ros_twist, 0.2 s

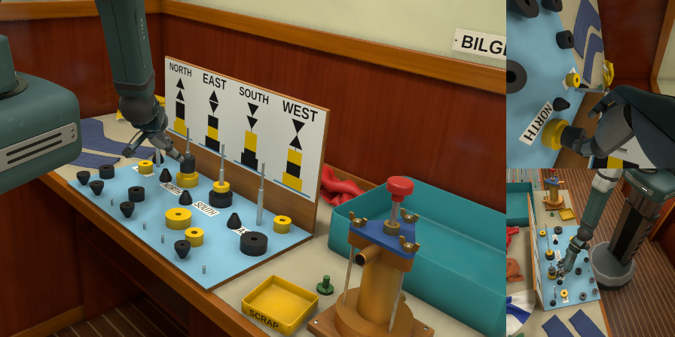R 690 150 918, 54 -36 -76, 56 83 0, 29, tips 15 16 125, 15 77 125, 6 43 74. Camera -267 -483 1400, 83 37 -41, 43 -90 6

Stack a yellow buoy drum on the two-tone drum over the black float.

twist: {linear: {x: -0.004, y: 0.185, z: -0.039}, angular: {x: -0.07, y: -0.13, z: 0.36}}
gripper: {position: 0.029}
thumb: {thumb_x: 0.000, thumb_y: 0.000, thumb_z: 0.000}
index: {index_x: 0.000, index_y: 0.000, index_z: 0.000}
middle: {middle_x: 0.000, middle_y: 0.000, middle_z: 0.000}
